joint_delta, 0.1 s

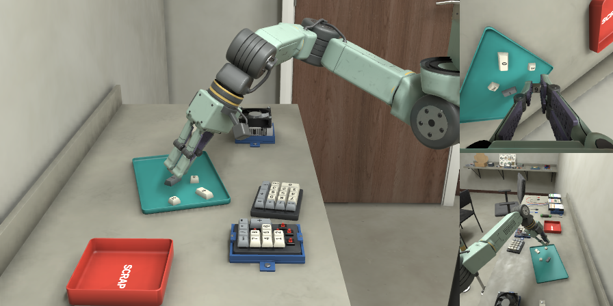R joints 44 104 -75 120 -99 79 -69, 728 168 79, 52 17 -84, 40 82 41, 14. Torso joints 573. Base. Camera 467 1071 498, 17 -91 -39, -98 -18 -1

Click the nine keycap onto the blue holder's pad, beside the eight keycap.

R482489517521514520757496 B500500500
